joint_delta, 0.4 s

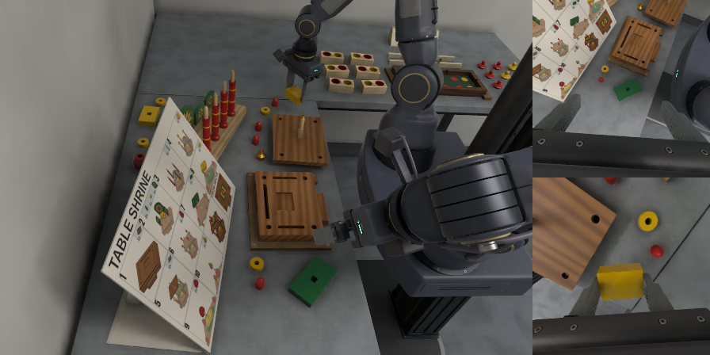R joints 31 14 -7 120 -25 35 -53, 304 -413 882, 0 0 -100, 57 -82 0, 55. L joints -15 -12 -29 107 6 77 -88, 333 273 1125, 16 -50 -85, -95 -31 0, 110. Torso joints 515. Base. Camera 532 621 1587, -11 -69 -72, -99 6 10

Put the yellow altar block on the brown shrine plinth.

R370408550535486615729490 B500500500
